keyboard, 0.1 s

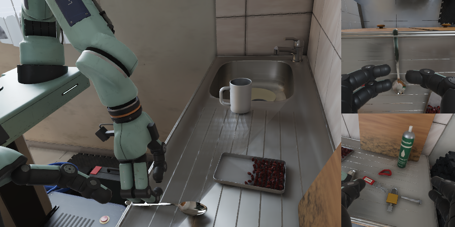R -158 293 248, 79 59 -19, -17 -9 -98, 132, tips 0 -78 177, 15 76 178, -15 76 178. L -76 410 446, 17 99 -4, 27 -1 96, 24, tips 0 25 158, 15 -22 160, -15 -22 160. Camera 469, -5 47 88, 99 11 0

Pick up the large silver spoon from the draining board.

L> x1
